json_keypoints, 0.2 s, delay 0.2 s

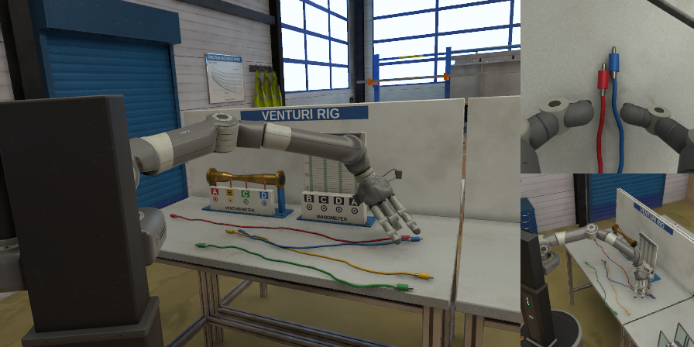R 323 -767 48, -9 -46 -88, -100 7 6, 26, tips 0 -26 158, 30 120 161, 0 23 160, -30 125 157. Base. Camera -824 -316 479, 98 -4 -20, -5 -100 -6
{"arm": {"points": [334.0, -710.9, 153.9, 345.8, -768.2, 46.7, 300.3, -764.9, 49.6], "thumb": [0.0, -25.7, 157.9], "index": [30.3, 120.1, 161.0], "middle": [0.0, 23.3, 159.9], "ring": [-30.3, 125.0, 156.6]}, "base": [0.0, 0.0, 0.000]}

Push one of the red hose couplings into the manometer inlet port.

{"arm": {"points": [324.5, -735.2, 146.2, 337.8, -795.0, 40.5, 291.8, -792.3, 43.2], "thumb": [0.0, -25.6, 157.9], "index": [30.3, 124.9, 156.4], "middle": [0.0, 24.0, 159.8], "ring": [-30.3, 124.1, 156.6]}, "base": [0.2, 0.0, 0.001]}
